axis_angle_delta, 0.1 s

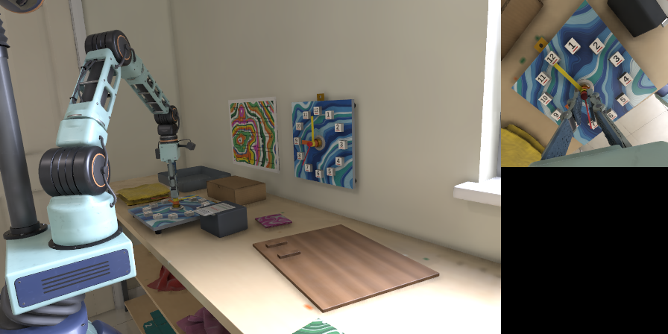R 389 389 96, 0 0 -100, -47 -88 0, 14. Base. Camera -68 -820 404, 54 82 -18, 83 -56 -7

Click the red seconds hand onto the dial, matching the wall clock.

position: 0.0 0.0 0.5; gripper: 0.0
base: 0.0 0.0 0.0
